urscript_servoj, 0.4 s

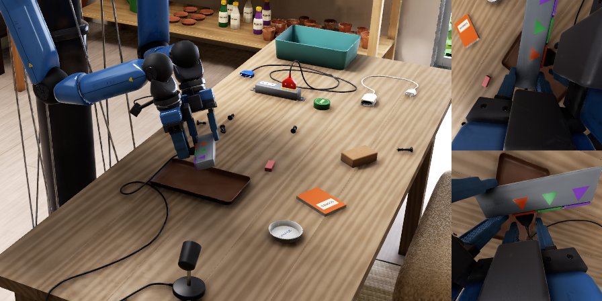R joints -33 12 102 1 -97 -22, 480 51 111, 24 17 -96, 81 -57 10, 38. L joints -16 -8 123 -6 -85 -23, 475 124 121, 51 -5 -86, -54 -79 -28, 43. Torso joints 711. Base. Camera 1827 -837 970, -70 53 -47, 59 80 2
servoj([-0.5830, 0.2061, 1.7882, 0.0128, -1.6963, -0.3825]) # right
rq_move(152) # right
servoj([-0.2809, -0.1310, 2.1431, -0.0962, -1.4832, -0.4059]) # left
rq_move(138) # left
set_torso([0.711])
set_base([0.000, 0.000, 0.0000])

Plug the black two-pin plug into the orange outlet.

servoj([-0.5780, 0.1959, 1.7992, 0.0143, -1.6978, -0.3867]) # right
rq_move(196) # right
servoj([-0.2811, -0.1325, 2.1458, -0.0961, -1.4814, -0.4047]) # left
rq_move(165) # left
set_base([0.000, 0.000, -0.0001])
